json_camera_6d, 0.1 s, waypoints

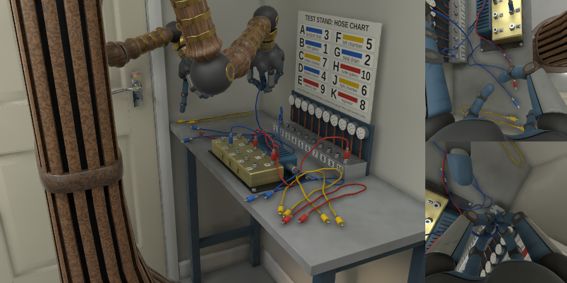R 193 -205 1617, 9 66 75, 96 -24 10, 8, tips 0 -14 178, 13 0 179, 0 13 178, -15 0 178. L -9 -170 1683, 48 88 -2, -50 26 -82, 20, tips 0 20 163, 146 0 158, 0 -20 163, -145 0 159. Camera 1485, -3 -93 -38
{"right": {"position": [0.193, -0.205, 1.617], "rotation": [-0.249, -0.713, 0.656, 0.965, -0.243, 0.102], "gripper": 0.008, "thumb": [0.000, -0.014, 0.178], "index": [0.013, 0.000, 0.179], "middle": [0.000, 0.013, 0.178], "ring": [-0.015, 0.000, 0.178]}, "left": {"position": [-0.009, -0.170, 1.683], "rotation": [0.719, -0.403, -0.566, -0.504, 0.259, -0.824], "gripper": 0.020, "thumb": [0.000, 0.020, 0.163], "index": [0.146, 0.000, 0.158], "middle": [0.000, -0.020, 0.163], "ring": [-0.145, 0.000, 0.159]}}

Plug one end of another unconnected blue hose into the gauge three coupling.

{"right": {"position": [0.207, -0.200, 1.620], "rotation": [-0.124, -0.676, 0.726, 0.984, -0.178, 0.002], "gripper": 0.000, "thumb": [0.000, 0.013, 0.159], "index": [-0.029, 0.000, 0.145], "middle": [0.000, -0.027, 0.145], "ring": [0.025, -0.001, 0.146]}, "left": {"position": [-0.030, -0.148, 1.682], "rotation": [0.799, -0.393, -0.455, -0.374, 0.267, -0.888], "gripper": 0.020, "thumb": [0.000, 0.019, 0.163], "index": [0.146, 0.000, 0.158], "middle": [0.000, -0.020, 0.163], "ring": [-0.147, 0.000, 0.157]}}
